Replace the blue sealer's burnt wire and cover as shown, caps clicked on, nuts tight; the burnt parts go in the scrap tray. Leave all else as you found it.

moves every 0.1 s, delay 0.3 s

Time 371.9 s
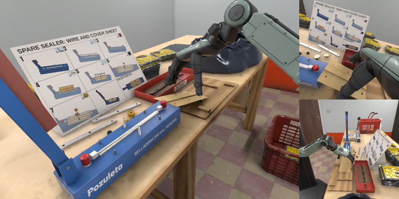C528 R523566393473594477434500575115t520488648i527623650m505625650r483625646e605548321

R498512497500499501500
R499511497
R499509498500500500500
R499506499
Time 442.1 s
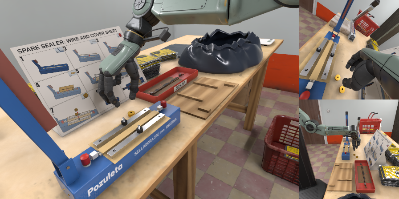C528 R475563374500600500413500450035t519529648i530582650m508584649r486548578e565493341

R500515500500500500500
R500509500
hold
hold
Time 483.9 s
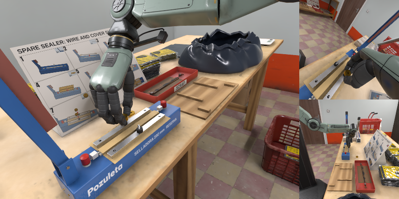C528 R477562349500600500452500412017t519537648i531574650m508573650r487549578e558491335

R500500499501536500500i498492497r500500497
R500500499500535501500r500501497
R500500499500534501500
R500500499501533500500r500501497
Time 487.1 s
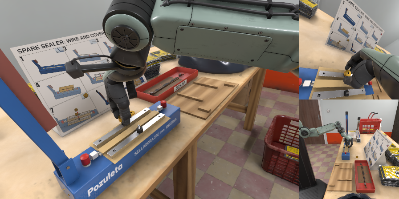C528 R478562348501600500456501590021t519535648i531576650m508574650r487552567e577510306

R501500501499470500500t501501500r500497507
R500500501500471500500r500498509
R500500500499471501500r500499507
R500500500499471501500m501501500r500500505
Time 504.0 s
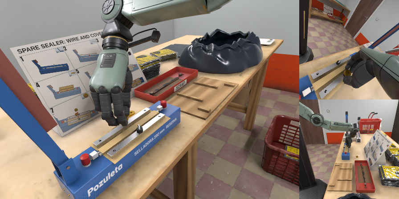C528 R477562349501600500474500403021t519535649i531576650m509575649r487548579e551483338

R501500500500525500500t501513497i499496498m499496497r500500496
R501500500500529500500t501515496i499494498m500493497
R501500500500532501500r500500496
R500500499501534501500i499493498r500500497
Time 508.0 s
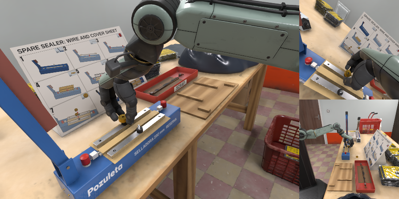C528 R478562348501600501423500563026t518532648i531577649m508577649r487551569e586514308

R501501500499471500500r500500503
R501501500499471500500
R500500500499470500500
R500500500499469499500
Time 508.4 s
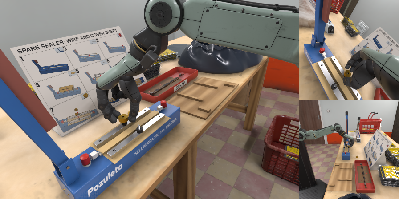C528 R477562348500600501403500524028t519532649i531579650m508579649r487549578e587513312

R499500501499468499500
R500500501499466500500
R500499500499464500500
R500499500499465499500
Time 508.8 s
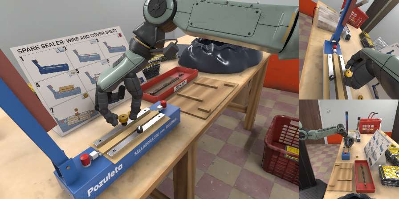C528 R478562348500600501402501478028t519532649i531579650m508579649r487548579e581510318

R500500500499466499500
R500500500499467499500
R500499500499471499500
R500499500500475499500
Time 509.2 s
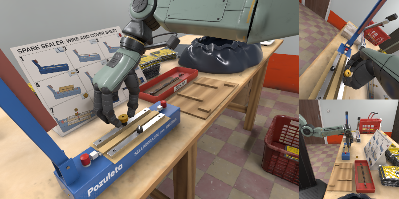C528 R477562349500600501427500432028t519532649i531579650m508579649r487548579e570502328

R501499499500477499500
R501499499500485499500
R500499500
R501499500500499500500
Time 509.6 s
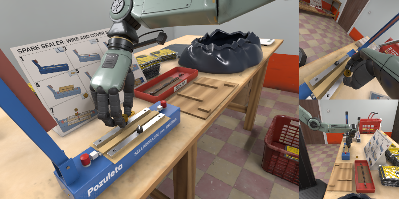C528 R477563349500600500464500407028t519532649i531579650m508579649r487548579e556488336

hold
R500500500t500502500i500498500
R500500500500501500500t500505500i500495500m500496500
R500500500500502500500t500506500i500494500
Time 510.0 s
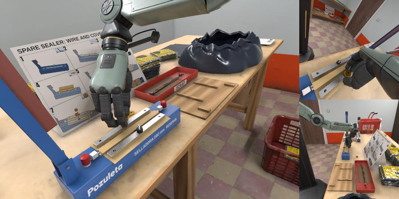C528 R477562348500600500477500403028t519532649i531579650m508579649r487548579e551482338

R501500500500502500500t500505500i500494500m500496501
R501500500500502500500t501500500i500494500m500496501
R500500500500503500500i500499499m500495500
R500500500500503500500m500494499
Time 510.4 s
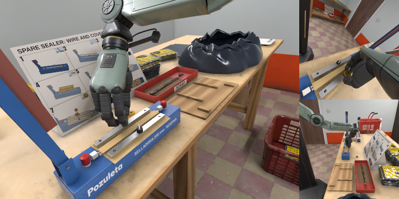C528 R477562349500600500476500403021t519536649i531575650m508576650r487548579e552483338

R500500500500509500500t501512497i499493498m500496498r500500499
R501500501500518500500t502522494i498488497m499493496r500500497
R501500500500525500500t503528491i497485496m499490495r500500496
R501500500500529500500t504529490i497485495m499487494
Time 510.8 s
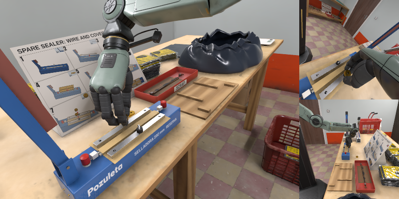C528 R477562348500600500472500404020t519535649i531574650m508573651r487548579e553485337

R500500500500532500500t506531488i497484494m500486493r500500497
R500500500500534501500r500500497
R500500500500535501500t508530489r500500497
R500500500501536500500t509530489r500501497
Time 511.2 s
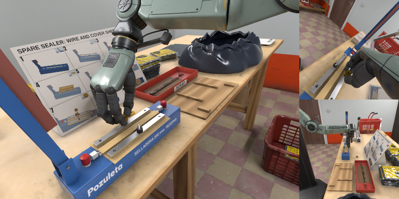C528 R478562349501600500441500419015t516538648i531571650m508573650r487548576e564497332

R500500499501535500500m499485493r500501497
R500500500501533501500
R500500500501531500500t510530488r500501497
R500500500500530500500
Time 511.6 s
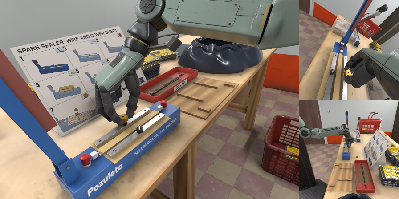C528 R478562349501600499408501461013t515539648i533570650m509573650r487549572e577508322

R500500500500530500500
R500499500501530500500t511530488r499502499
R500499500501529500500
R500500500501529500500
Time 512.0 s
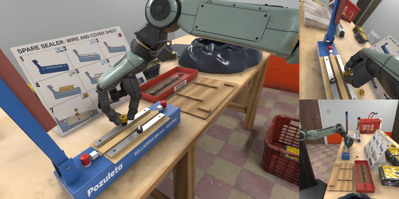C528 R478562348500600499400500509013t516539648i533570650m509573650r487550568e585513314

R500500500500530500500
R500500500500530500500
R500500501500531499500
R500500501500532499500t512529489i495485494m498484493
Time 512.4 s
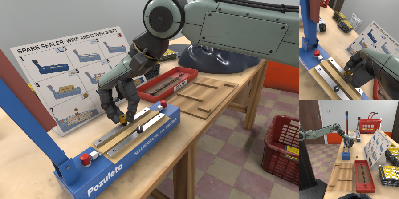C528 R478562348500600500414500551013t516539648i533570650m509573650r486552567e587514309

R500500501501534499500
R500500501501536499500
R501500501500537499500
R502500501500536499500
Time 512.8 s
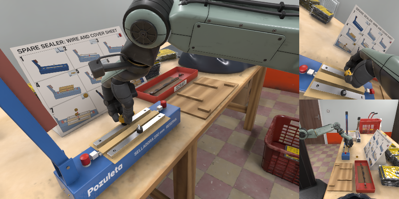C528 R477562348500600499446500584013t515540648i532569650m509573650r486552567e582512306

R502499501500530499500t515530488
R503499501500517499500
hold
Rt518530488m499482491
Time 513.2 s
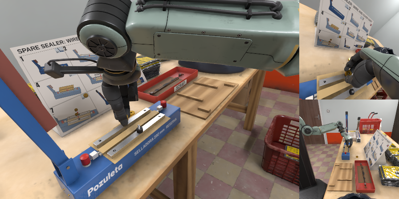C528 R477562348499600500496500600013t514540648i531569649m508574650r486552567e568506305

hold
Rt512519494i498492497m500489495
Rt502503500i500499500m501498500
Rt500499500i500501500m501500500
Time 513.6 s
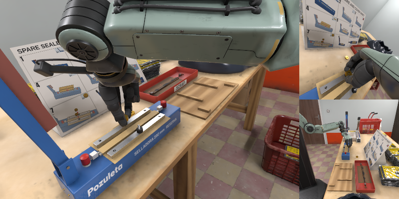C528 R477562348499600501510499600013t513540648i531568649m507574650r486552567e564503305

Rm500501500
Rt501500500i499501500
Ri499500500m500502500
Rt501498499i499503499m500504500
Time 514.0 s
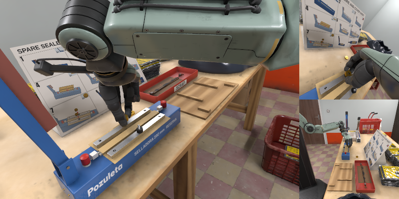C528 R477562348500600501510499599016t512537648i532570650m508575651r486552567e564503305

Rt503494500i500509499m500507500r500498505
Rt506491500i499512499m500507500r500499506
Rt505495500m500504499r501499506
Rt503499501i499503501m500500499r501499506
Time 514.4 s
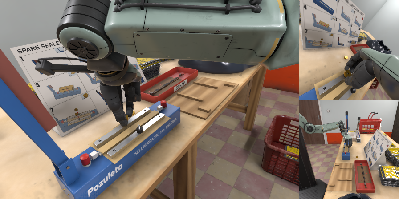C528 R478562348500600501511499599021t513535648i531573650m508578650r486552568e564503305

Rm500499500r500498505
R500500500r500498505
hold
Rt501500500
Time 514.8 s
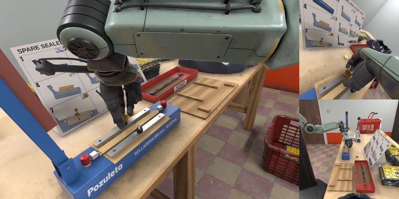C528 R478562348500600500511500599035t518529649i531584650m508583649r487550576e564503305

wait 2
R500491501499499500500t500499500i500501500m500501500
R500483502499498500500
R500483505500493500500
R501489509500488500500
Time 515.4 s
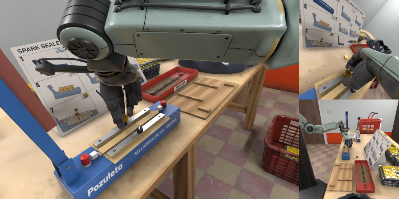C528 R478562348500600500511500599034t519530649i530583650m508583650r487548580e564503305

R500494512500485500500
R500498514500482500500
R500500514500481500500
R500501514500482500500
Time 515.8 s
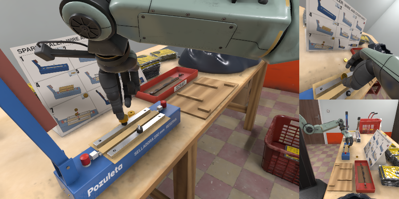C528 R478556350500600500501500600036t519529649i530584650m508583650r487548580e566505306

R500500514500482501500
R500500514500482501500
R500500514500482501500
R500500514500482501500
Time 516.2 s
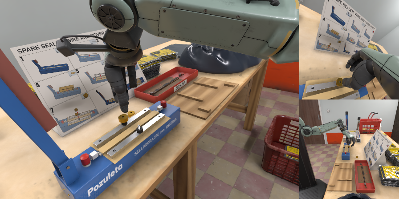C528 R477555357501600500473501596036t519529649i530584650m508583650r487548580e573508309

R500499514500482501500
R500500514500481500500
R500500514500481500500
R500500514500482501500
